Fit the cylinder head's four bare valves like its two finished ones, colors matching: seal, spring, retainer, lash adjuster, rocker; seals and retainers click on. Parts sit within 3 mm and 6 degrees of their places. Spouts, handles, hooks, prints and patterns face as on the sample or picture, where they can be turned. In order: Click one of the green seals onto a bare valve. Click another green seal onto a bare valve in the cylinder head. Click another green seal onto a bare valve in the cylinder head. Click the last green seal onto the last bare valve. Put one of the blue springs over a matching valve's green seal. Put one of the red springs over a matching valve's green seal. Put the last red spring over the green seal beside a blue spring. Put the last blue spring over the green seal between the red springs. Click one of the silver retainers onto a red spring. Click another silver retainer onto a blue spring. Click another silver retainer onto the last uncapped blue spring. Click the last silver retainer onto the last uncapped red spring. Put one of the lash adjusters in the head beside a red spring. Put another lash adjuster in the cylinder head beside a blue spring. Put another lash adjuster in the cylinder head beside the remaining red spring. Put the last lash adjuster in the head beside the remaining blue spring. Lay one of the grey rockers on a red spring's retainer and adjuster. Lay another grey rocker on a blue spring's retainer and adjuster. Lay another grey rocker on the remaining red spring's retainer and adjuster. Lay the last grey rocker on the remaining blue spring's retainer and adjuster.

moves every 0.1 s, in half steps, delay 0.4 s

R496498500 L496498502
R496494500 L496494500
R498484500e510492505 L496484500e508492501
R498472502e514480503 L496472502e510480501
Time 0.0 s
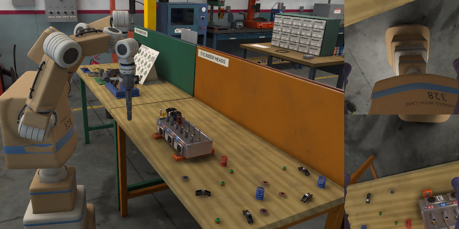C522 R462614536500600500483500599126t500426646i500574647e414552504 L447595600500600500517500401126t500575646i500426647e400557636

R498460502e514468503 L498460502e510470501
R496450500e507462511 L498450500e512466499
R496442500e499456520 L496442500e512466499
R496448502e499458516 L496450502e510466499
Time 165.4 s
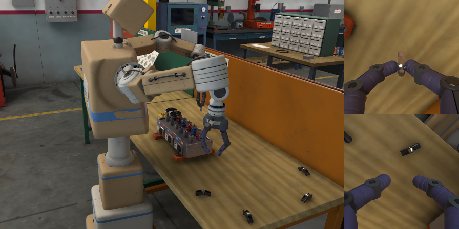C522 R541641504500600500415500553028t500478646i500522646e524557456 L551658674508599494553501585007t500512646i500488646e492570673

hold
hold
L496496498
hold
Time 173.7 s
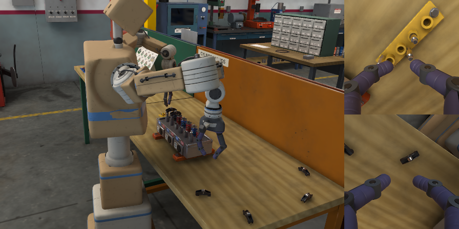C522 R539641501500600500417500556028t500478646i500522646e520557454 L498667699500600499533501594021t500519646i500482647e451572706

hold
L498498498
L498514494
L497530492502500498500t500499500i500501500
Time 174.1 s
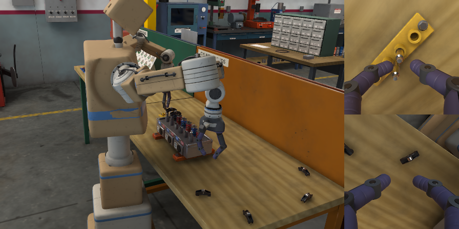C522 R539641501500600500417500556028t500478646i500522646e521557454 L497672703499600499533501594021t500519646i500482647e450575706

L496534494t500496498i500506498
L496528498t500499500i500501500
L498514500t500497499i500505499
Lt500495499i500507498
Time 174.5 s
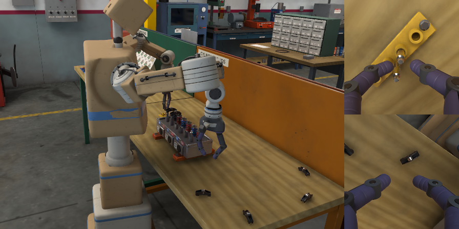C522 R539641501500600500417500556028t500478646i500522646e521557454 L497675702500600500533500594021t500519646i500482647e451577706

Lt500499500i500501500
Lt500497499i500505498
Lt500494498i500509497
L498498498t500494498i500508497
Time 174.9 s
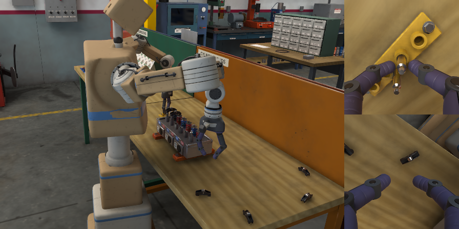C522 R539641501500600500417500556028t500478646i500522646e521557454 L496679702500600500533500594012t500515645i500486645e452579706

Lt500496499i500505499
Lt500496499i500505499
Li500506498
Lt500495499i500507498
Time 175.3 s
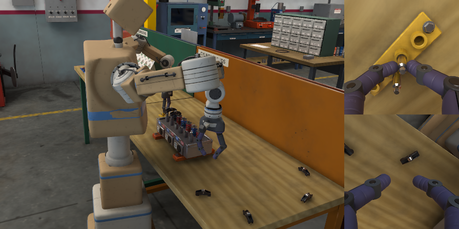C522 R539641501500600500417500556028t500478646i500522646e521557454 L496679702500600500533500594008t500513645i500489645e452579706

Li500508497
Lt500495498
L498498498t500494498i500509497
L498498496
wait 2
Li500510496
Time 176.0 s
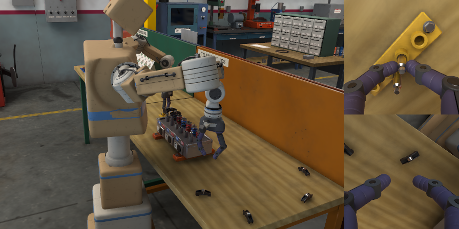C522 R539641501500600500417500556028t500478646i500522646e521557454 L496679702500600500533500594008t500513645i500489645e452579706

hold
L498484498t500493497
L498458498
L501432486t500492497i500511496
L504418464
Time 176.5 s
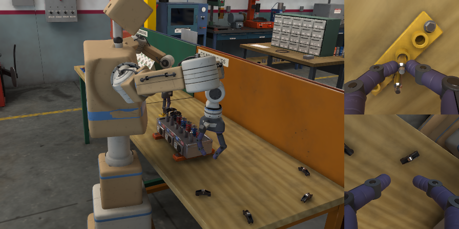C522 R539641501500600500417500556028t500478646i500522646e521557454 L497679701500600500533500594007t500513645i500489646e452579706

L508416444
L511424431
L511430421e533454484
L514432415e542442477
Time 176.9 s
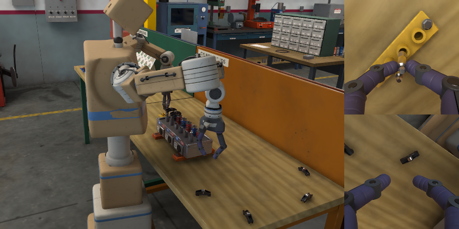C522 R539641501500600500417500556028t500478646i500522646e521557454 L497669699501600500533499594007t500513645i500489646e449574706

L514438413e546440471
L514442409e550442465
L514444407e553440457
L514448405e553444451
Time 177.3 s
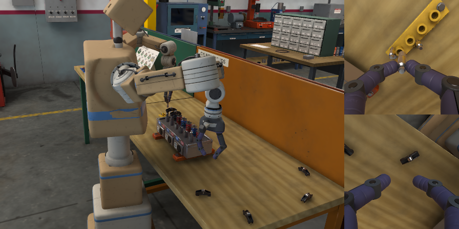C522 R539641501500600500417500556028t500478646i500522646e520557454 L500654684501600501533499594007t500512645i500489646e454565703

L514456405e553456449
L515460401e556464446
L514468403e556470442
L515474401e556476436
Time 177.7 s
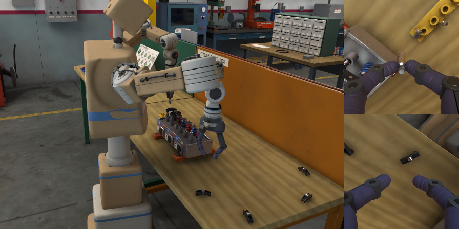C522 R539641501500600500417500556028t500478646i500522646e521557454 L503642665501600501533499594007t500512645i500489646e465552695

L515488399e559484430
L515504399e561496426
L514528409e559514432
L511556425
